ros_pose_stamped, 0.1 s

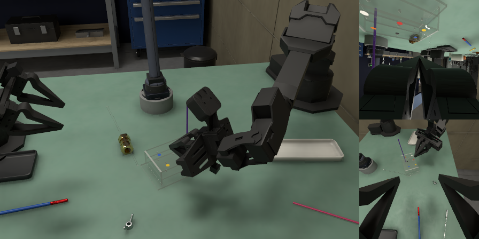R 329 -230 229, 1 80 -60, 100 -1 1, 66. L 318 -23 105, -70 -57 -43, 64 -77 0, 0. Camera 831 -138 552, -79 20 -58, 25 97 -1
right_pose: {position: {x: 0.3294, y: -0.2301, z: 0.2288}, orientation: {x: -0.633, y: -0.630, z: -0.323, w: 0.313}}
right_gripper: {position: 0.0660}
left_pose: {position: {x: 0.3176, y: -0.0233, z: 0.1046}, orientation: {x: 0.797, y: 0.286, z: -0.501, w: 0.180}}
left_gripper: {position: 0.0000}

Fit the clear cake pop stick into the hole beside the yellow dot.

right_pose: {position: {x: 0.3294, y: -0.2300, z: 0.2288}, orientation: {x: -0.633, y: -0.630, z: -0.323, w: 0.313}}
left_pose: {position: {x: 0.3146, y: -0.0227, z: 0.1042}, orientation: {x: 0.796, y: 0.290, z: -0.504, w: 0.170}}
